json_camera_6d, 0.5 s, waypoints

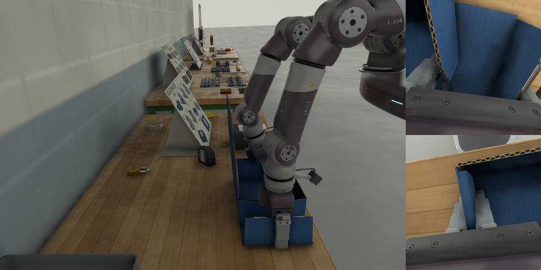R 222 130 1045, 39 87 31, -1 34 -94, 13. L 182 229 779, 5 92 39, -1 40 -92, 94. Base. Camera 505, -4 -94 -34
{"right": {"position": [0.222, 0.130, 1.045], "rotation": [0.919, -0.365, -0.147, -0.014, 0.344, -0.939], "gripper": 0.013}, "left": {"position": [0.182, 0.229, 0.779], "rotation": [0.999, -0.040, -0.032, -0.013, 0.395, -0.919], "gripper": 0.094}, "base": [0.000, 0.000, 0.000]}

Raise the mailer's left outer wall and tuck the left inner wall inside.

{"right": {"position": [0.226, 0.134, 1.046], "rotation": [0.894, -0.420, -0.158, -0.006, 0.341, -0.940], "gripper": 0.004}, "left": {"position": [0.174, 0.228, 0.780], "rotation": [0.999, -0.041, -0.034, -0.014, 0.400, -0.916], "gripper": 0.094}, "base": [0.000, 0.000, -0.001]}
